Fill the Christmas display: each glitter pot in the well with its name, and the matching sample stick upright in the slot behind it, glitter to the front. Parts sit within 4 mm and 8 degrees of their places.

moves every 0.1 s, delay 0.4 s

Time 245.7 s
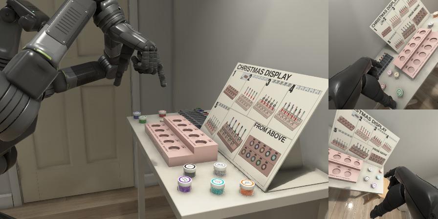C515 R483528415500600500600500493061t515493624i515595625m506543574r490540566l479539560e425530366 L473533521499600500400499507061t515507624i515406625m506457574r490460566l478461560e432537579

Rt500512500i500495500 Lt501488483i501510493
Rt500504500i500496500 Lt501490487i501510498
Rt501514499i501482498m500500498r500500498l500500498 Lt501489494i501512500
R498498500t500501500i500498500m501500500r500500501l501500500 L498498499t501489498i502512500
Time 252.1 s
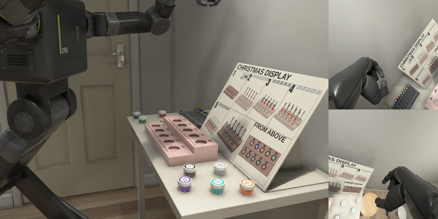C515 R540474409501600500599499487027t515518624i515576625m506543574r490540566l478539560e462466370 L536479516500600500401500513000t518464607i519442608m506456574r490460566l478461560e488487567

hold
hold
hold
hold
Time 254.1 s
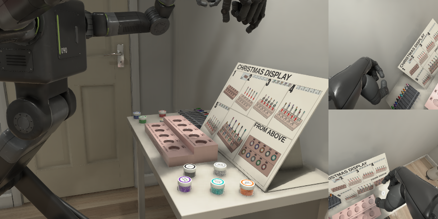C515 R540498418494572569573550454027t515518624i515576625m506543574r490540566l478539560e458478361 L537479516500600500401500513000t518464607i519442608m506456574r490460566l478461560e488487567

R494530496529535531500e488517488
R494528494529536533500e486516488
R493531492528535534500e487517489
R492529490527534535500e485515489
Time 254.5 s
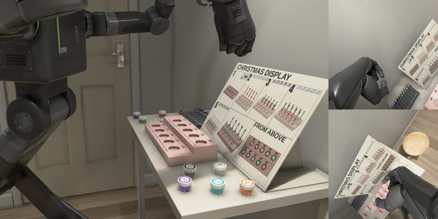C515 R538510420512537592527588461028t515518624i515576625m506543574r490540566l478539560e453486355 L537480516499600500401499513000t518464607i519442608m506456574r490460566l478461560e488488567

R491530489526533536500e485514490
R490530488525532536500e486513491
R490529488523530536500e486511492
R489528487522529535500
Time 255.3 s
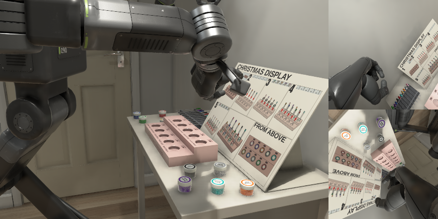C515 R535534411574521564439562550028t515518624i515576625m506543574r490540566l478539560e441497347 L537479516500600500401500513000t518464607i519442608m506456574r490460566l478461560e488487567

R491514493513515520500
R492512494510512517500
R493508496507509513500
R495505498505506508500
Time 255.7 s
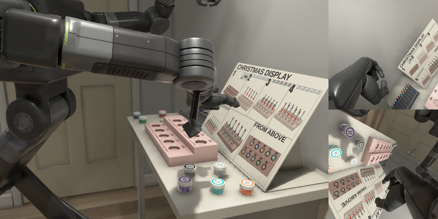C515 R531544405580539547443521579028t515518624i515576625m506543574r490540566l478539560e436500344 L537479516500600500401500513000t518464607i519442608m506456574r490460566l478461560e488487567

R497502499503503504500
hold
hold
hold
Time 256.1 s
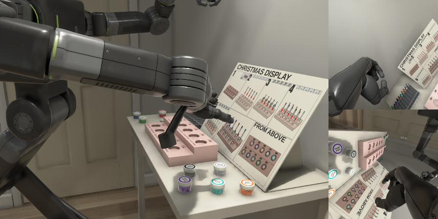C515 R528549403577549541453501588028t515518624i515576625m506543574r490540566l478539560e434501343 L537479516500600500401500513000t518464607i519442608m506456574r490460566l478461560e488487567

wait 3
R500498502
hold
R499499501
hold
hold
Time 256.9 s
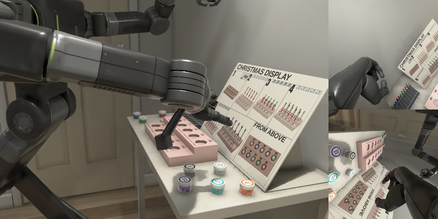C515 R528549403577550541453500589028t515518624i515576625m506543574r490540566l478539560e434501343 L537479516500600500401500513000t518464607i519442608m506456574r490460566l478461560e488487567

L499500502500501500500t500501500i500499500
L499502504500503500500e495499509
L498512508500507500500e488501521
L498524511500511500500e481507531
L498539514500514500500
L498548515499515500500
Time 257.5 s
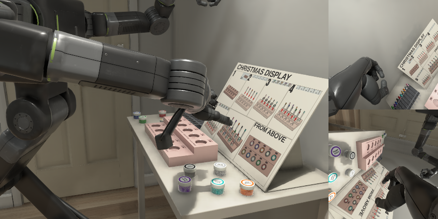C515 R528549403577550541453500589028t515518624i515576625m506543574r490540566l478539560e434502343 L537479516499600500401499514000t518464607i519442608m506456574r490460566l478461560e487487568

L498553514499516500500
L498554513499516500500
L497553513500516500500
L497553513500516500500
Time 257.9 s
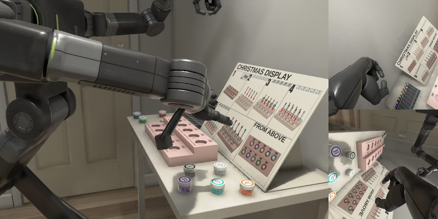C515 R528549403577549541453500589028t515518624i515576625m506543574r490540566l478539560e434501343 L537489520500600501404500528001t518465607i519442608m506456574r490460566l478461560e482491577

L498554513500516500500
L498554513500516500500t500497500i500503500
L498555513500516500500t500495500i500505500
L498554513499516500500i500505500
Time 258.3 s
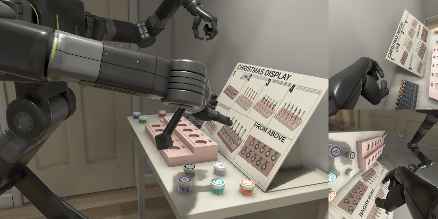C515 R528549403577550541453500588028t515518624i515576625m506543574r490540566l478539560e434501343 L536514526500600500414499551001t518465607i519442608m506456574r490460566l478461560e469506589

L498554512499516500500t500496500i501505500
L499553512500516499500t500497500
L498553512500516499500t500501499i500501499
L498554511500516500500t500498498i500503498m500500498r500500498l501500499
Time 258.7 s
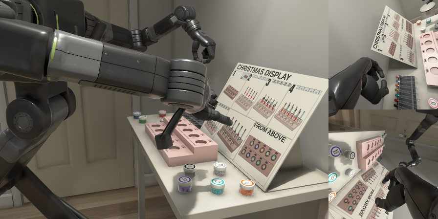C515 R528549403577550541453500589028t515518624i515576625m506543574r490540566l478539560e434501343 L535537531499600500428499570000t518462607i519445608m506456574r490460566l478461560e460513594

L498554510500516500500i500504498m500500497r500500497l501500497
L499553509500516499500m500500497
L498550508500515499500m500500497r500500497
L499542505501511499500m500500497r500499498l500499498
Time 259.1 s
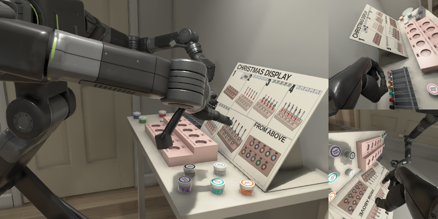C515 R528549403577550541453500589028t515518624i515576625m506543574r490540566l478539560e434501343 L535557535500600500444500583000t518460607i519447609m506456574r490460566l478461560e457518595

L499530502501507500500r500499498
L499517501
L499506501500501500500m500500499r500499499
hold
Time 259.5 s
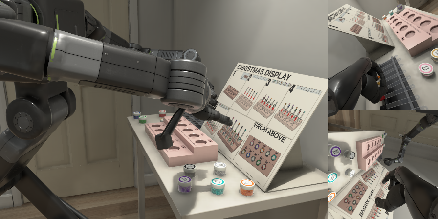C515 R528549403577550541453500589028t515518624i515576625m506543574r490540566l478539560e434501343 L535582539500600499466501594000t517460606i519449608m506456571r490460563l479461557e458528589

Li500502499
hold
hold
hold
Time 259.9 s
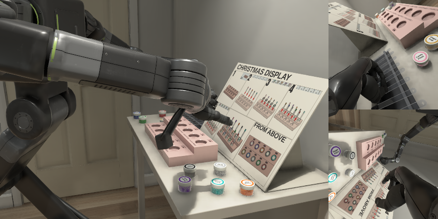C515 R528549403577550541453500589028t515518624i515576625m506543574r490540566l478539560e434501343 L535589540500600500470500595000t517460606i519449608m506456569r490459561l479460555e458530588

hold
L500499500t500498499
Li500501499
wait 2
L499499501i501501499
L498501501
L497503502
L498504501
L499503501i500502499
L499503500
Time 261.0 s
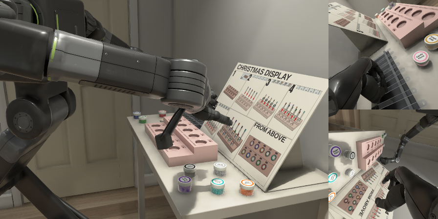C515 R528549403577550541453500589028t515518624i515576625m506543574r490540566l478539560e434501343 L535589540500600500470500595000t517460606i519448608m506456568r490459561l479460555e459530588

L499499500
hold
hold
hold
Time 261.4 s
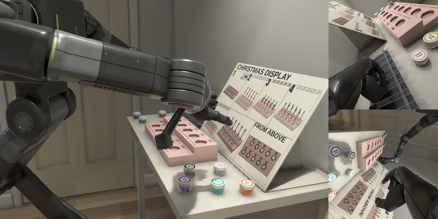C515 R528549403577550541453500589028t515518624i515576625m506543574r490540566l478539560e434501343 L534590540500600500470500595000t517460606i520448608m506456568r490459561l479460555e458531587

hold
Lt500499499
hold
L499500499500501499500
L500502498
L501502499i500501499
L504501501
L508501503t501498499i500501500
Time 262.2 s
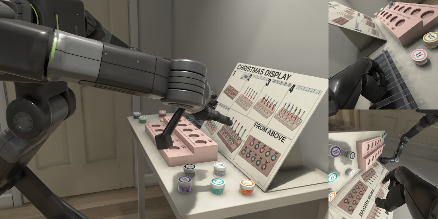C515 R528549403577550541453500589028t515518624i515576625m506543574r490540566l478539560e434501343 L534590540500600500470500595000t517460606i520448608m506456568r490459561l479460555e458531588

L512501504
L512500504
L511500504t501497500i500502500
L507497504t500497500
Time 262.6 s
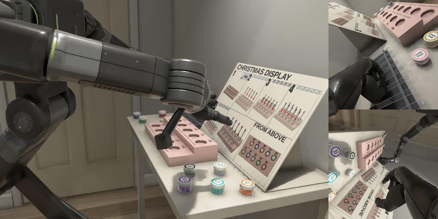C515 R528549403577550541453500589028t515518624i515576625m506543574r490540566l478539560e434501343 L536590540500600500471500596000t517460606i520449607m506456568r490459561l479460555e459531586

L503492503
L507490504t500499500i500499500m500500501
L514492505498500499500t500505501i499493500m500500502r500500502l500500502
L521496506497500499500t500510500i498488500m500499504
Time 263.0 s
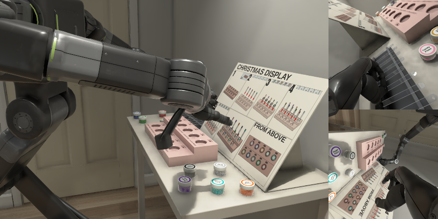C515 R528549403577550541453500589028t515518624i515576625m506543574r490540566l478539560e434501343 L541590542500600500471500596000t518460606i520449607m506456568r490459561l479460555e463531583

L523499507497500498500t500510500i498489500
L521500506497500498500m500500502r500500502l500500502
L516503505498500497500m500500502r500500502
L508505502
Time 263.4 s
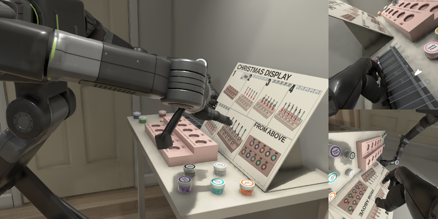C515 R528549403577550541453500589028t515518624i515576625m506543574r490540566l478539560e434501343 L544588543501600499471501596000t517460607i519447608m506456569r490459561l478460556e465531582

L502508501r500501501l501501501
L500507501500500499500m500501501r500501501
L499505500
L499502500
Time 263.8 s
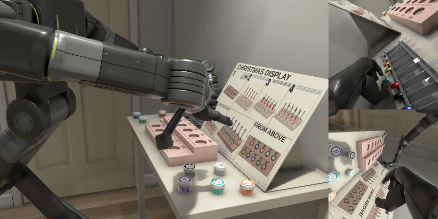C515 R529549403577550541453500589028t515518624i515576625m506543574r490540566l478539560e434501343 L553588545503600494471506595009t517470606i518436608m506456572r490459564l478460558e472530575

Lr500500501
hold
hold
L498499499499499501500t500499499i500501499
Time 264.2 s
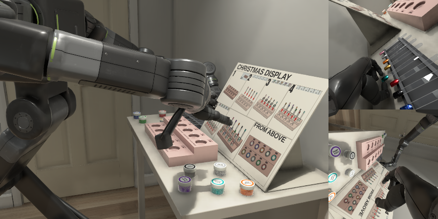C515 R528549403577550541453500589028t515518624i515576625m506543574r490540566l478539560e434501343 L554591546505600494471507595009t517470607i518436608m506456574r490460565l479461559e472531573

L497499499499499502500t501496499i501504499m500500499r500500499l500500499
L498499499499499502500t500495500i500505500m499500500r500501500l500500501
L499499500r500501500
L499499500i500504501m500500501r500500501l500500501
Lt500499500i501505500
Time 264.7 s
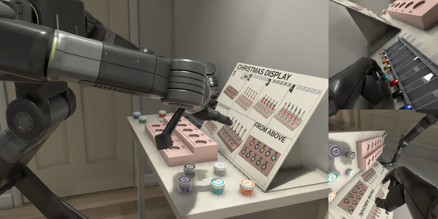C515 R528549403577550541453500589028t515518624i515576625m506543574r490540566l478539560e434501343 L553592546504600494470507595009t517470606i518436608m506457574r490460566l479461559e472532573

Lt500499500i501505500
Lt500501499i500501499r500500499
Lt500498498i500502498m500500499r500500498l500500498
Lt501495497i501504497m500500497r500500497l501500497
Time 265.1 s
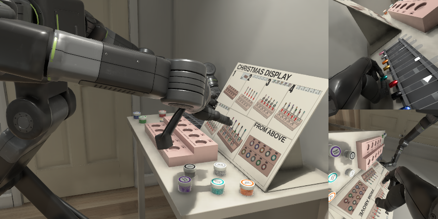C515 R528549403577550541453500589028t515518624i515576625m506543574r490540566l478539560e434501343 L553592545502600493469507595002t517465607i518441608m506457574r490460566l479461560e473531573

Li501505497r500500497
Lt501494498i501506498m500500497r500500497l501499497
Lm500500497r500500497
Lm500500497r500500497l500500498
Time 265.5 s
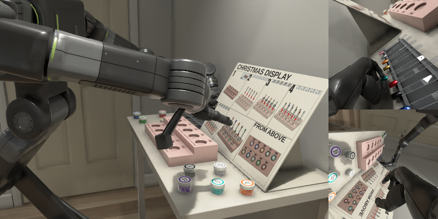C515 R528549403577550541453500589028t515518624i515576625m506543574r490540566l478539560e434501343 L553592545502600493469507595002t517466606i518443608m506457574r490460566l479461560e473531573

Lt501494497i501506497m500500497r500500497l500500498
L499498500t501493497m500500497r500500497l500500498
L499494500
L499488500m500500497r500499498l500499498
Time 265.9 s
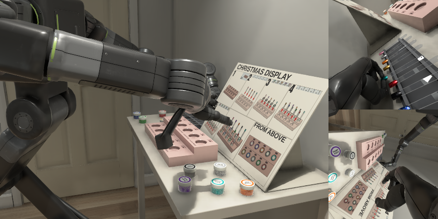C515 R528549403577550541453500589028t515518624i515576625m506543574r490540566l478539560e434501343 L553592545502600493469507595000t518465606i519444608m506457570r490460562l479460556e473531573

L498479499501500498500
L496470497502500495500
L493463491503500491500m500499498r499499499l500499499e482491526
L491459484503500487500e479489529
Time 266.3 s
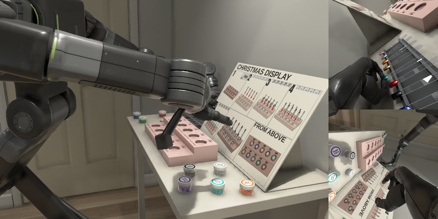C515 R528549403577550541453500589028t515518624i515576625m506543574r490540566l478539560e434501343 L553591545502600493469507595000t518464606i519444608m507457567r491460559l479460553e472531574

L488460475504500484500e478490526
L486463468505499482500m500499499r500499499l500500499
L485465461505500481500
L484469457505500481500
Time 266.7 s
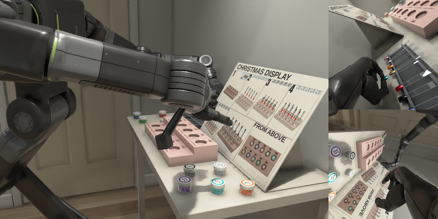C515 R528549403577550541453500588028t515518624i515576625m506543574r490540566l478539560e434501343 L552578543512599497470507595000t518464606i519444608m507456564r490459557l478459552e465527584

L485472455505500481500
L486474455505500480500
L486477454505500480500
L487479454505500481500
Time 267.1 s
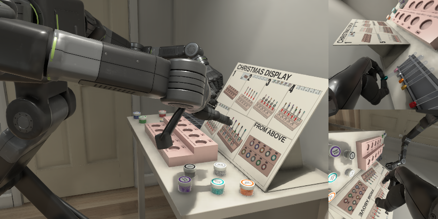C515 R528549403577550541453500588028t515518624i515576625m506543574r490540566l478539560e434501343 L548565532533594504471507595000t518464606i519444608m507455563r490458556l478458551e460525590

L488481452505500481500
L489482451505500480500
L489484452505500480500
L490484452505499480500
